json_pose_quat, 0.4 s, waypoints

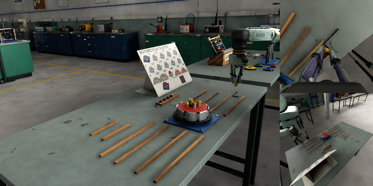R 513 84 98, 0 -1 -100, -51 -86 0, 18. Base. Camera -206 1265 468, 77 -55 -31, -59 -80 -4
{"arm": {"position": [0.513, 0.084, 0.098], "rotation": [0.003, 0.964, -0.266, 0.002], "gripper": 0.018}, "base": [0.000, 0.000, 0.000]}

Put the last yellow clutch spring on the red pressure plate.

{"arm": {"position": [0.491, 0.222, 0.120], "rotation": [-0.002, 1.000, -0.016, -0.001], "gripper": 0.010}}
